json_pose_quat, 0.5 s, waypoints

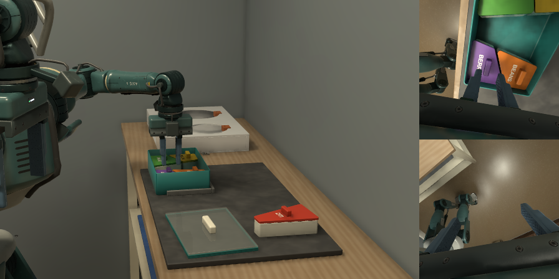R 290 -442 335, 0 0 -100, 0 -100 0, 110. L 306 422 99, 0 0 -100, 94 33 0, 27. Base. Camera 643 -1170 603, -14 95 -26, 99 15 0
{"right": {"position": [0.290, -0.442, 0.335], "rotation": [0.000, 1.000, 0.000, 0.000], "gripper": 0.110}, "left": {"position": [0.306, 0.422, 0.099], "rotation": [0.000, 0.578, 0.816, 0.002], "gripper": 0.027}, "base": [0.000, 0.000, 0.000]}

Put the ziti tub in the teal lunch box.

{"right": {"position": [0.291, -0.442, 0.334]}, "left": {"position": [0.464, 0.309, 0.105], "rotation": [0.001, 0.548, 0.836, 0.001]}}
